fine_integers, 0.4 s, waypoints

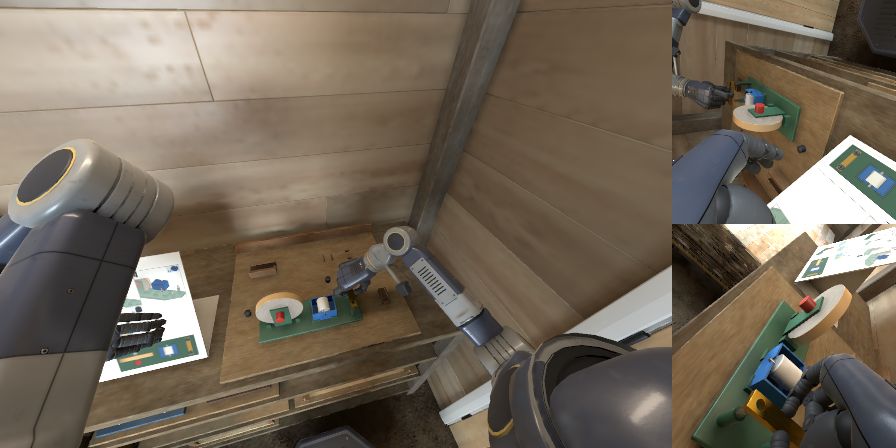R 451 -143 927, 12 0 -99, 1 100 0, 6, tips 18 32 107, 18 60 108, 6 45 63, -10 43 56, -22 41 51. L 397 345 1055, 63 5 -78, 22 95 24, 96, tips 15 12 123, 21 -106 124, 4 -106 125, -13 -107 122, -28 -104 102. Base. Camera 116 -20 1513, 73 -18 -66, -23 -97 0
45095,-14326,92671,178,30252,14,570,1812,3171,10678,1798,6016,10818,645,4467,6309,-992,4295,5562,-2174,4147,5112,39699,34500,105494,3837,24404,2031,9600,1501,1204,12307,2111,-10569,12422,395,-10623,12529,-1255,-10690,12154,-2814,-10440,10221,0,0,0

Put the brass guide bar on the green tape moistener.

45047,-14332,92448,-471,30493,276,0,1796,4557,9787,2123,4501,9856,645,4469,6301,-1003,4318,5518,-2108,4062,5197,39688,34500,105495,3833,24404,2019,9600,1501,1204,12307,2112,-10569,12422,395,-10623,12529,-1256,-10690,12155,-2815,-10439,10221,-21,-10,-1
